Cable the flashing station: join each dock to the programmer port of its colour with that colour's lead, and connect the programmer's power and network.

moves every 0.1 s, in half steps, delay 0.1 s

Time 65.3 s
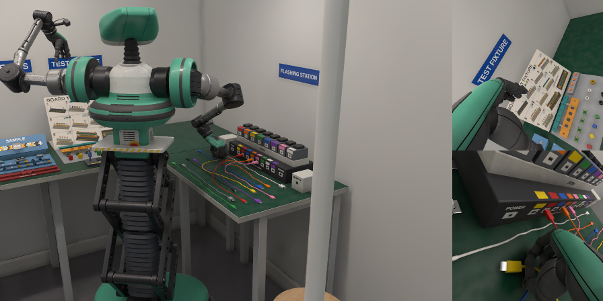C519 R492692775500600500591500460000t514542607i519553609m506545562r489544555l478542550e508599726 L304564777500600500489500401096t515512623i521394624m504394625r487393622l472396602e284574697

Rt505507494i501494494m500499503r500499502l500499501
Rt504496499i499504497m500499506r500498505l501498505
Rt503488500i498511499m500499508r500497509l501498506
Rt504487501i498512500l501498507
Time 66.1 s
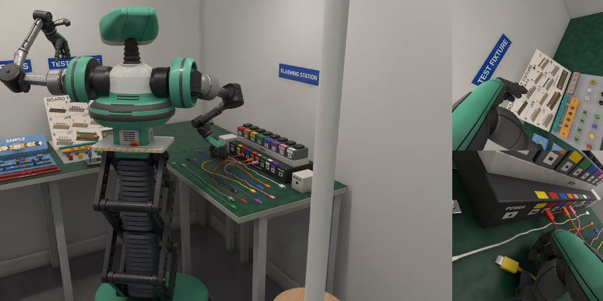C519 R492692775500600500591500460010t517529606i518565608m506544571r490541565l479539559e508599726 L304564777500600500489500401096t515512623i521394624m504394625r487393622l472396602e284574697

Rm500500502
Rm500500501
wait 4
R498496499
R497490498
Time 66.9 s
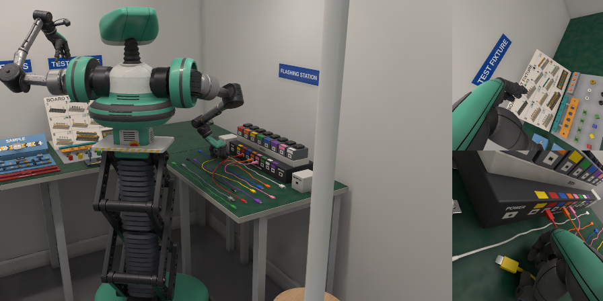C519 R492692775500600500591500460010t517529606i518564608m506543574r490540566l478539560e508599726 L304564777500600500489500401096t515512623i521394624m504394625r487393622l472396602e284574697

R498484496500496500500
R498478496500490500500
R500478496500480500500
R500482496500472500500
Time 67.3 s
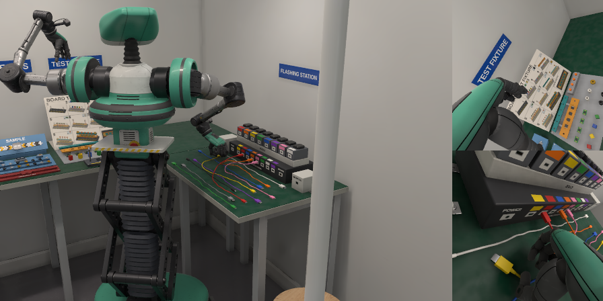C519 R492688774500600500594500466010t517529606i518564608m506543574r490540566l478539560e510596725 L304564777500600500489500401096t515512623i521394624m504394625r487393622l472396602e284574697

R503488495500466500500
R505490496500462500500e521476490
R505492496500462500500
R504492498500464500500
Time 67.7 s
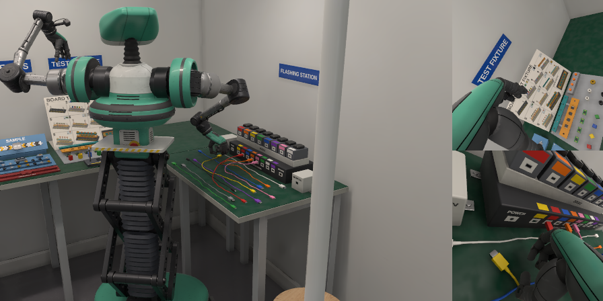C519 R492686773500600500600500494010t517529606i518564608m506543574r490540566l478539560e514592722 L304564777500600500489500401096t515512623i521394624m504394625r487393622l472396602e284574696

R504496498500474500500
R503496499500482500500
R501498498
hold
